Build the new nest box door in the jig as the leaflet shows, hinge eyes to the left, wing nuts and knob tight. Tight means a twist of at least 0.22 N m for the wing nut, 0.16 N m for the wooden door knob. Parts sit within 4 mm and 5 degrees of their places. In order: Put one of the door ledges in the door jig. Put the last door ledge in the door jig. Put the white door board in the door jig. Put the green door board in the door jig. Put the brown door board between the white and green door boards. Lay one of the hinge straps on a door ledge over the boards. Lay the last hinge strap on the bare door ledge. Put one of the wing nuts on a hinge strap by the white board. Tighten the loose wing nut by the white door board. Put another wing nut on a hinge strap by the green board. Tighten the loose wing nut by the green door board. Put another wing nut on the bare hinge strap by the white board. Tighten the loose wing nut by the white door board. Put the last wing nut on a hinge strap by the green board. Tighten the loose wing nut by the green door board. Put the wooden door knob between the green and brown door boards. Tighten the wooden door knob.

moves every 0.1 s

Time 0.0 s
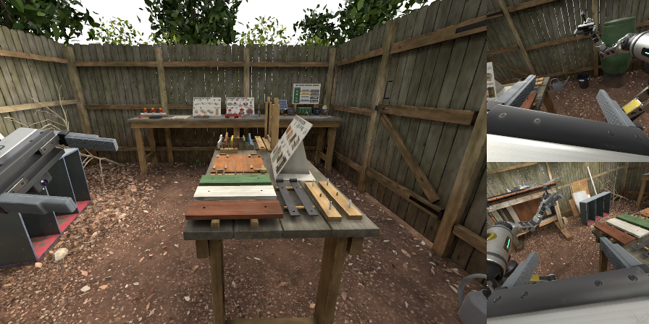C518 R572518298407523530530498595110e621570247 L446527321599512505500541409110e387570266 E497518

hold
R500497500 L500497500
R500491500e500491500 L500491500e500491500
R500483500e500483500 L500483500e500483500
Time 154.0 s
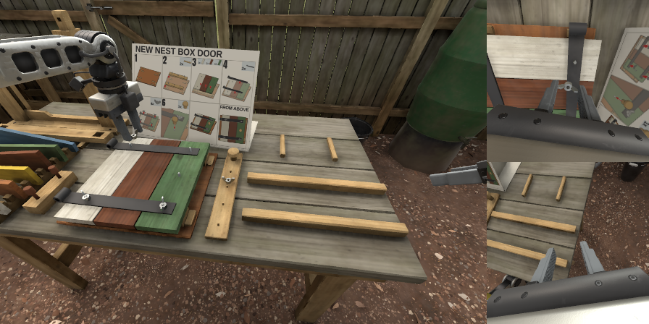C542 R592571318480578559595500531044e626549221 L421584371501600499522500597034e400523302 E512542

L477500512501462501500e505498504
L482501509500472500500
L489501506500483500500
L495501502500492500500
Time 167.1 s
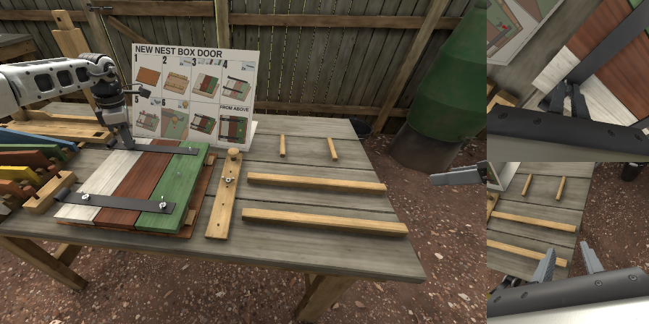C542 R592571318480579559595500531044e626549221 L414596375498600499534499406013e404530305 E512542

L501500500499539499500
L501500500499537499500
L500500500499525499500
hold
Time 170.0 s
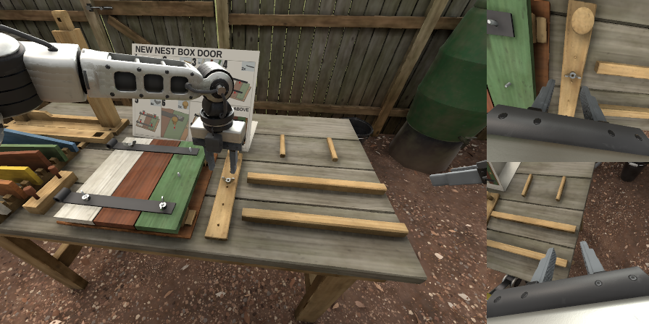C542 R592571318480579559595500531044e626549221 L486593345501600498598499480046e423522314 E512542

L506504498500496499500
hold
hold
hold
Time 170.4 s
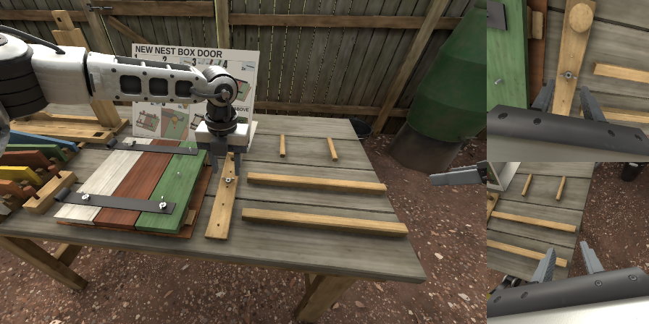C542 R592571318480578559595500531044e626549221 L488594345502600498599498483046e424523314 E512542

L500509503501498501500
L501518506502496502500
L501522505501496502500
L501519503
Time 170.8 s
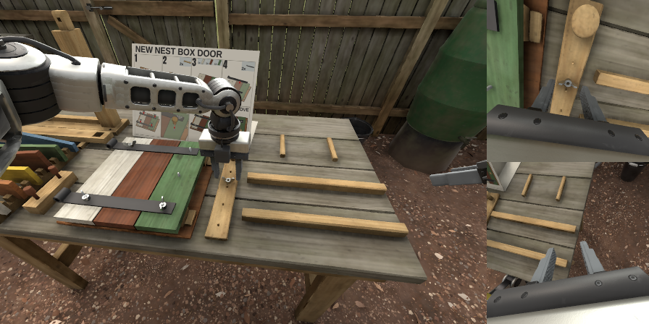C542 R592571318480579559595500531044e626549221 L488601346500600499599500488046e426526315 E512542

L500512501
hold
hold
L500499500500500500460
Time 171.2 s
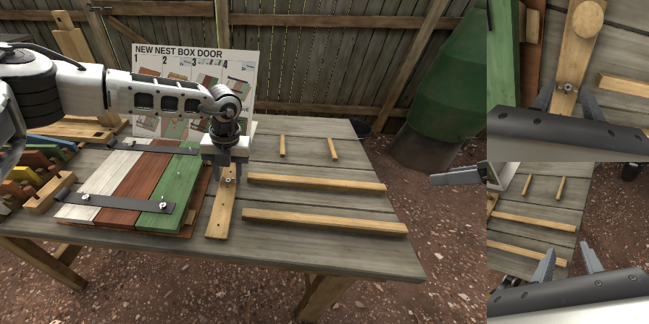C542 R592571318480579559595500531044e626549221 L488603347500600500599500488046e427527315 E512542

L500499500500500500460
L500500500500500500465
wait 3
L500491500500499500500
L500480500500498500500
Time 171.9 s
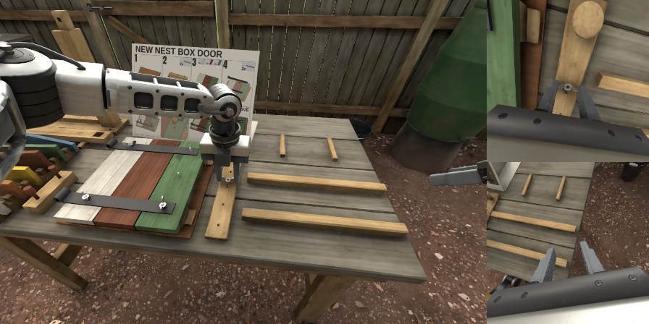C542 R592571318480579559595500531044e626549221 L488602347500600499599500489034e427527315 E512542

L499467501500493500500
L496460503500487500500
L485464512500483500500e491482495
L472475522500481500500e487487494
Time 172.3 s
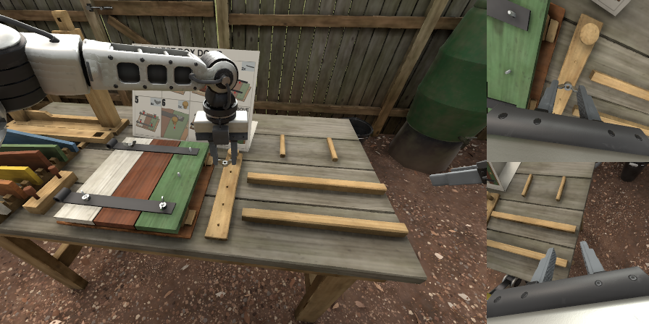C542 R592571318480578559595501531044e626549221 L486587349500600500600500505034e424520314 E512542

L462488530500481500500
L459497534500482500500
L459500534500483500500
L462500531500485501500
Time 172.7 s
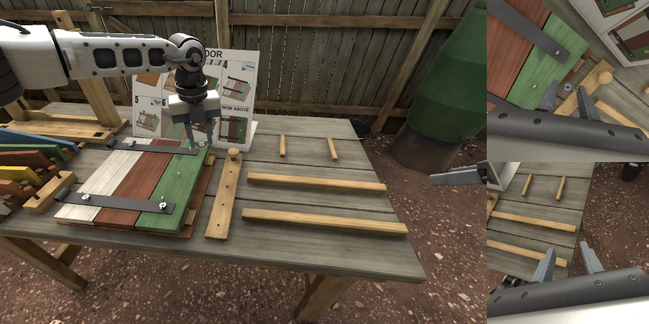C542 R592571318480579559595501531044e626549221 L469584363500600499595500532034e418520312 E512542

L472501523500489501500
L482502515500493500500
L491501507501497500500
hold
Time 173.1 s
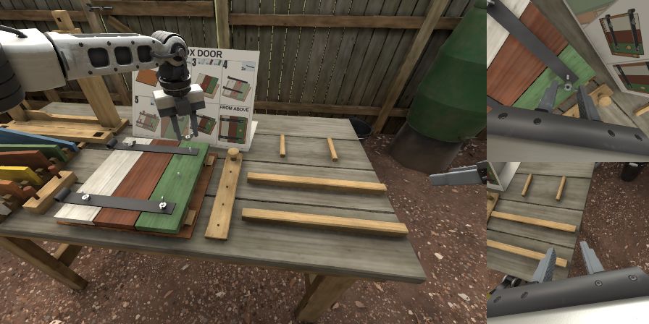C542 R592571318480579559595500531044e626549221 L460585370500600499590500543034e418521312 E512542

hold
hold
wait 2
L501500500
hold
